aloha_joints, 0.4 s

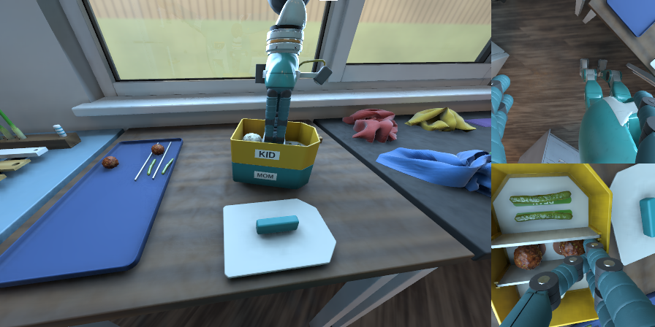R joints 54 90 -56 120 96 -75 -81, 346 -333 110, -9 12 -99, -54 83 15, 0, tips 0 17 141, 12 20 157, -12 20 157. L joints 125 88 -73 121 -50 104 -24, 298 239 424, 0 0 -100, 0 -100 0, 126, tips 0 75 145, 12 -74 147, -12 -74 147. Torso joints 477. Base. Head -46 36. Camera 169 -63 266, 57 -58 -58, -72 -70 0
[2.190, 1.533, -1.272, 2.115, -0.872, 1.815, -0.413, 1.00, 0.000, 0.075, 0.145, 0.012, -0.074, 0.147, -0.012, -0.074, 0.147, 0.950, 1.563, -0.970, 2.088, 1.669, -1.312, -1.410, 0.00, 0.000, 0.017, 0.141, 0.012, 0.020, 0.157, -0.012, 0.020, 0.157, 0.477, 0.000, 0.000, 0.000, -0.799, 0.622]

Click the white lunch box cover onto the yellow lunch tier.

[2.190, 1.532, -1.273, 2.114, -0.872, 1.815, -0.413, 1.00, 0.000, 0.075, 0.145, 0.012, -0.074, 0.147, -0.012, -0.074, 0.147, 0.936, 1.549, -0.979, 2.072, 1.650, -1.299, -1.418, 0.00, 0.000, 0.035, 0.125, 0.012, 0.013, 0.157, -0.012, 0.014, 0.157, 0.477, 0.000, 0.000, 0.000, -0.799, 0.622]
